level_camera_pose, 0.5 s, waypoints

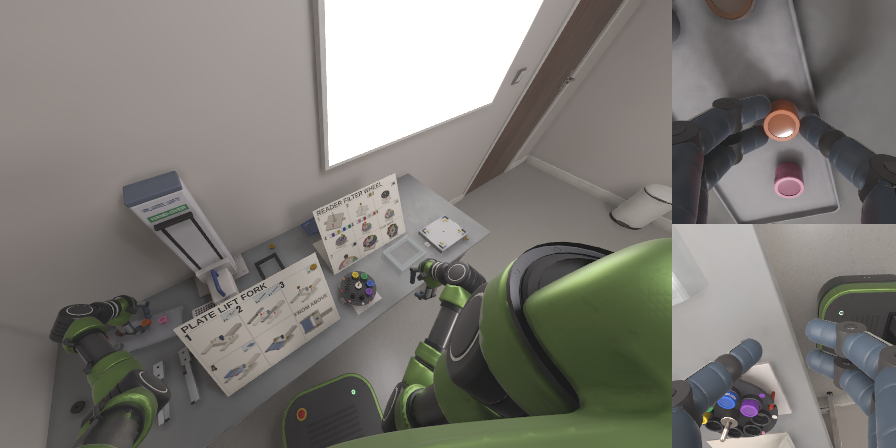R 291 762 345, -11 99 5, 36 9 -93, 30, tips 0 -24 146, 12 23 146, -12 23 146. L -695 852 252, 0 100 -1, 1 1 100, 19, tips 0 19 146, 12 -18 147, -12 -18 147. Base. Camera 1678, 0 77 64, 100 0 0
R573690336489599505536509407030t500500500i500500500m500500500 L326713313500600499501501600019t500500500i500500500m500500500 B500500500

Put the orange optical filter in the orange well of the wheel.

R573690336489599505536509407031m500499500 L326713313500600500498500600001t500491497i500508497m500507497
